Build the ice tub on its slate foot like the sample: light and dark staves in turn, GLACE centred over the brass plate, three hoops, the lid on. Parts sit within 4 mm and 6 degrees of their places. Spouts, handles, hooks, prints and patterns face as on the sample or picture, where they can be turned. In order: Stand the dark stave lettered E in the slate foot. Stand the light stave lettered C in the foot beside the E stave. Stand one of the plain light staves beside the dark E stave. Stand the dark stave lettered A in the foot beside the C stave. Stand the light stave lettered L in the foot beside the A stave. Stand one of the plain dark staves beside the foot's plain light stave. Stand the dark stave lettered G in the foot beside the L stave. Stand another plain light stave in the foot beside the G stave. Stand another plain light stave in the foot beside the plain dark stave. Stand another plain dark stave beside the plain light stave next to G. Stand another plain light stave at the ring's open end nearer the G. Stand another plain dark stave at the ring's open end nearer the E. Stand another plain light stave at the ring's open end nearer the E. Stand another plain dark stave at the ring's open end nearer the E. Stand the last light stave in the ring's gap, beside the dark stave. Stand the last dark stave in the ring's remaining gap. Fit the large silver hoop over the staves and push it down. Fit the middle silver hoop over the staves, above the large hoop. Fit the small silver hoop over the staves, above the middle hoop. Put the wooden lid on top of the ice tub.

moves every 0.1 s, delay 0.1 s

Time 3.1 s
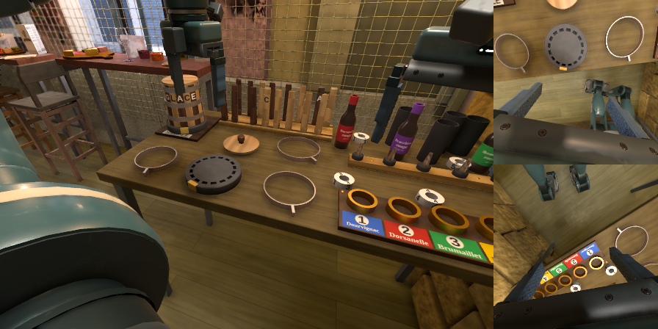C535 R557535308500600500424500565110e589493242 L476535361501600500577499436110e417496317 E540535

hold
R500498500 L500498500
R500494500e500494500 L500494500e500494500
R500487500e500487500 L500487500e500487500
R500481500e500481500 L500481500e500481500
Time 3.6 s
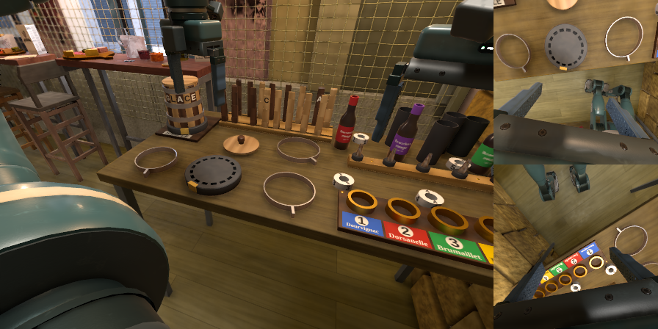C535 R557535308500600500424500565110e589493242 L476535361501600500577499436110e417497317 E540535

R500477500e499479500 L500477500e501478500
R499476500e499478500 L500476500e501478499
R500476500e499478500 L500476500e501478500
R500478500e500479500 L500478500e500479500
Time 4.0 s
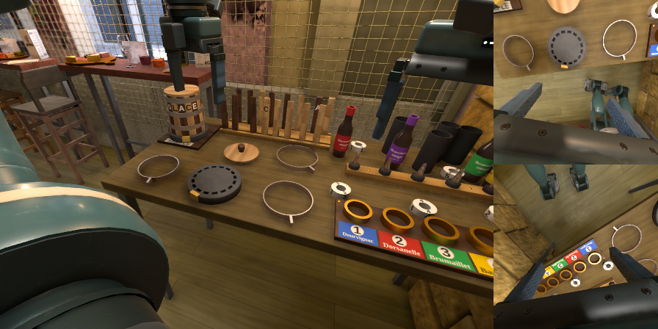C535 R557534308500600500424500565110e589493242 L476533361501600500577499436110e417497317 E540535

R500479500e500479500 L500479500e500479500
R500480500e500479500 L500480500e500479500
R500479500e500479500 L500479500e500479500
R500479500e500479500 L500479500e500479500
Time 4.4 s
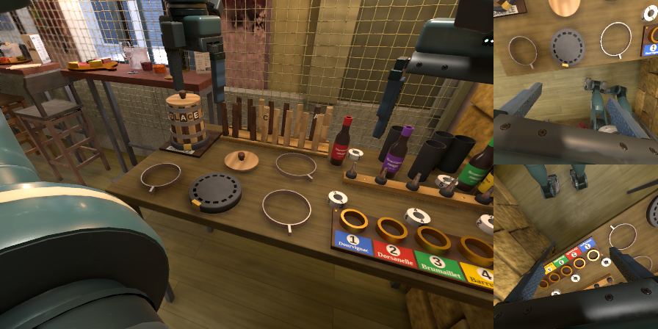C535 R557534308500600500424500565110e589493242 L476533361501600500577499436110e417496317 E540535

R500479500e500479500 L500479500e500479500
R500480500e500479500 L500480500e500479500
R500480500e500479500 L500480500e500479500
R500480500e501479500 L500480500e500479500
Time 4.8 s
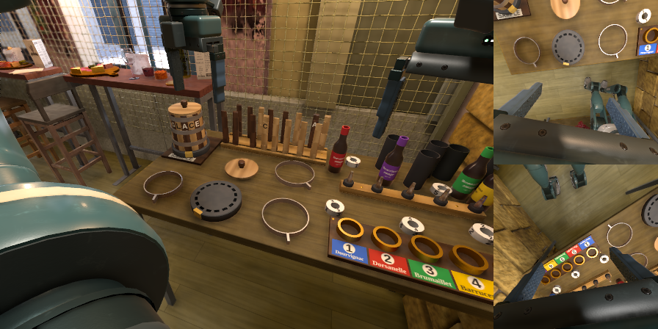C535 R557534308500600500424500565110e589493242 L476533361501600500577499436110e417496317 E540535

R500479500e500479500 L500479500e500479500
R500479500e500480500 L500480500e500480500
R500483500e501481500 L500483500e499482501
R500489500e502483500 L500488500e498485501
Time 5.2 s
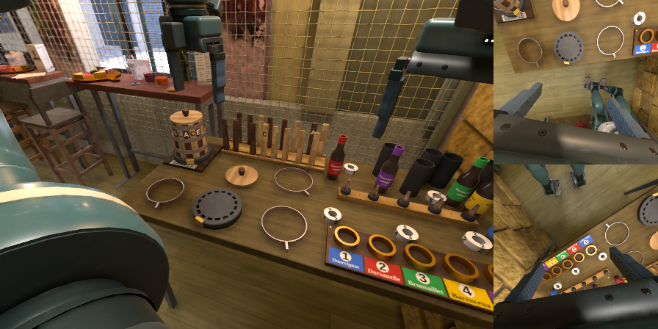C535 R557533308500600500424500565110e589493242 L476533361501600500577499436110e417496317 E540535

R500495500e502491500
L500499500
hold
hold
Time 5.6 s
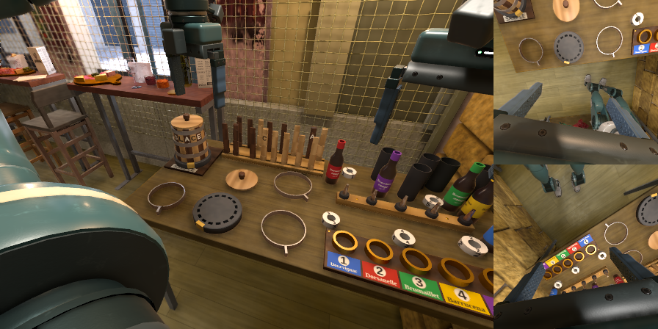C535 R557536308500600499424500564110e589493242 L476535361501600500577499436110e417496317 E540535

hold
hold
B501499502
B502498507
B503497513
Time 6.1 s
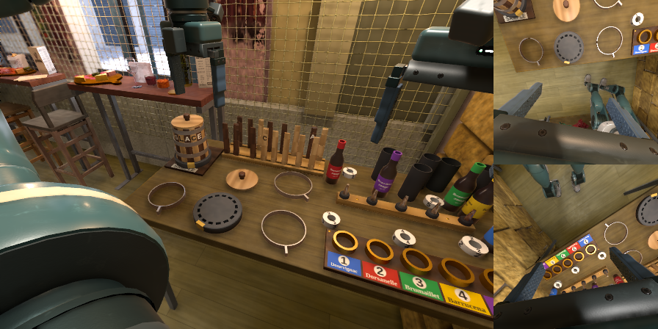C535 R557535308500600500424500565110e589493242 L476535361501600500577499436110e417496317 E540535

B504496519
B505495525
B506493531
B508492536
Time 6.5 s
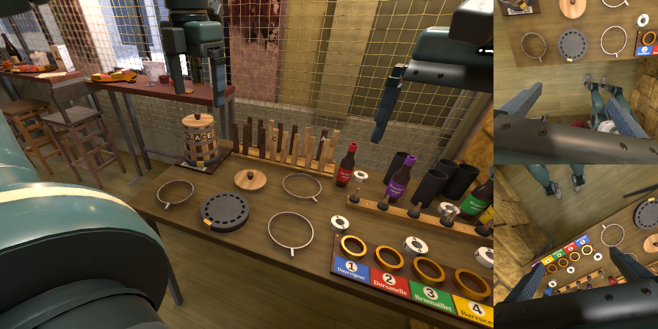C535 R557535308500600500424500565110e589493241 L476535361501600500577499436110e418496318 E540535

B509491541
B511490546
B512489551
B513488555
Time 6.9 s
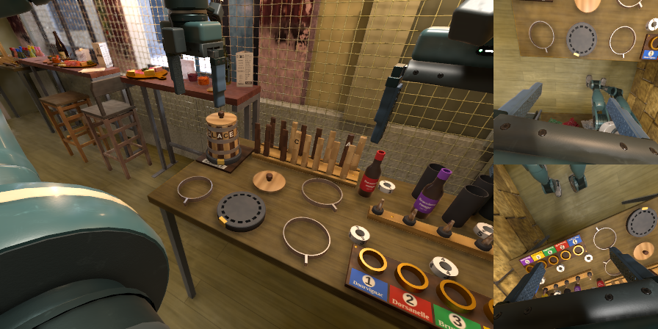C535 R557535308500600500424500565110e589493240 L476535361501600500577499436110e418496319 E540535

B513487559
B514486565
B515485568
B516485570
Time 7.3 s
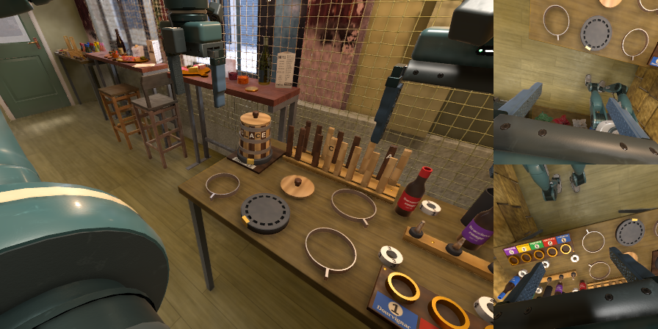C535 R557535308500600500424500565110e589493240 L476535361501600500577499436110e418496319 E540535

B517484574
B518483577
B519483580
B519483581
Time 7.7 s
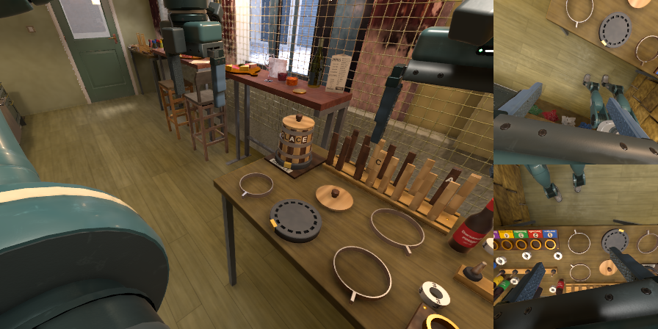C535 R557535308500600499424500565110e588493239 L476535361501600500577499436110e418496320 E540535

B519482583
B520482586
B520482586
B520482586
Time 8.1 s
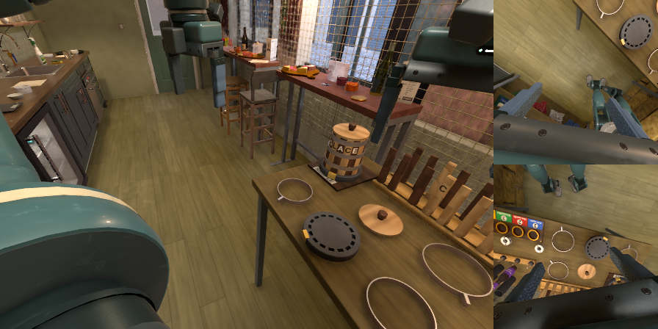C535 R557535308500600499424500565110e588493239 L476535361501600500577499436110e418496320 E540535

B520481587
B520481586
B520481587
B520482586
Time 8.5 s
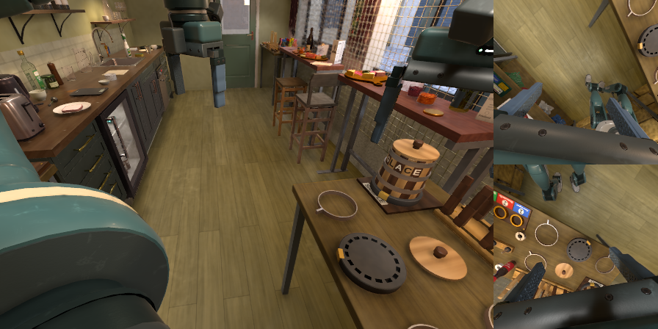C535 R557535308500600499424500565110e588493239 L476535361501600500577499436110e418496320 E540535

B520483584
B519483582
B519483580
B518483577
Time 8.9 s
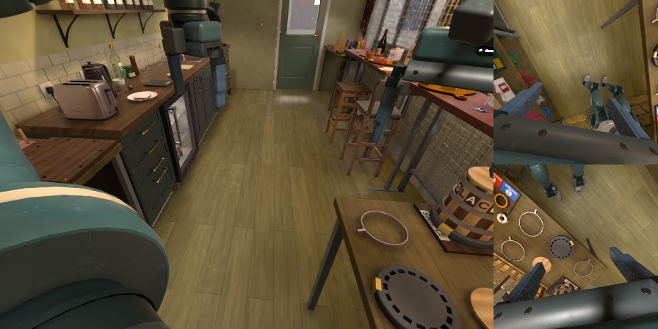C535 R557535308500600499424500565110e588493239 L476535361501600500577499436110e418496319 E540535

B517483576
B516484573
B516486568
B515487564
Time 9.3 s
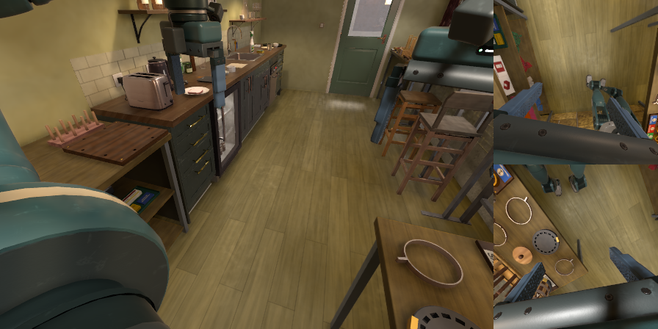C535 R557535308500600499424500565110e588493240 L476535361501600500577499436110e418496319 E540535

B514487561
B513487556
B511488551
B510490546
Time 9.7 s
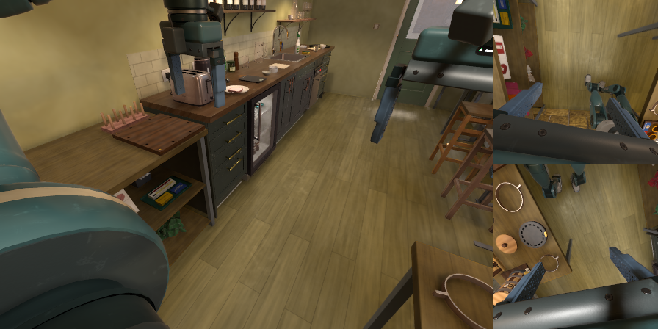C535 R557535308500600499424500565110e589493240 L476535361501600500577499436110e418496319 E540535

B509491541
B508492536
B507493531
B506495525
